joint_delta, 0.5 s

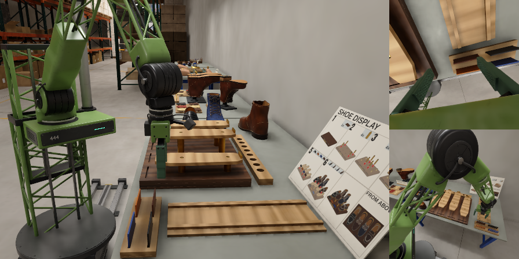R joints -1 39 107 0 34 -49, 826 15 129, 0 0 -100, 76 -65 0, 100. Torso joints 595. Base. Camera 1433 -447 467, -69 67 -29, 69 72 1

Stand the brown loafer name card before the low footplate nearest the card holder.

R529538497496465474500 B500500500
